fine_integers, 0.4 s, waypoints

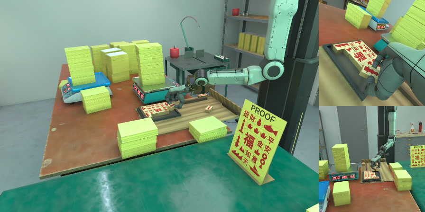R 402 -358 840, 18 -12 -98, 20 -97 16, 12, tips 22 34 128, 24 78 131, 8 54 76, -13 51 67. Base. Camera 1111 614 1439, -48 -76 -44, -83 55 -4
40177,-35795,84049,29736,3244,2463,1228,2244,3427,12840,2401,7765,13055,826,5365,7591,-1346,5134,6735,0,0,0

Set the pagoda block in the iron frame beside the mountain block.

46232,-36295,83922,29275,-502,2239,0,2263,4303,12492,2546,6776,12641,829,5337,7617,-1343,5137,6726,-1,1,0
